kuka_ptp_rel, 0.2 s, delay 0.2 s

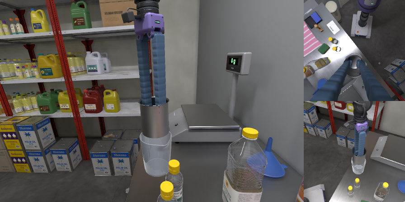R joints 7 30 92 0 58 -7, 739 -94 230, 0 -1 -100, 0 100 -1, 26. Torso joints 238. Camera 440 -451 427, 60 74 -30, 76 -64 -6

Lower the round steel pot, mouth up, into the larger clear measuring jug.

PTP_REL {A1 0.02, A2 1.88, A3 1.98, A4 -0.03, A5 -3.85, A6 0.01}
GRIP(42.4)
